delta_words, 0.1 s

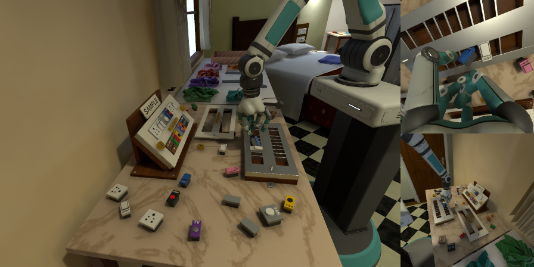R 187 417 711, 10 99 -1, -99 10 -14, 31, tips 0 -43 146, -20 7 91, 8 11 146, -8 11 147, 14 4 117. Base. Camera 1294, -2 51 86, 100 5 0

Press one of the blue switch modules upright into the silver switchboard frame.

R right 2 up 4 near 1 tipnear 2 ccw 19 tipleft 1t500500500i500499502m500501500r500500500l503501496
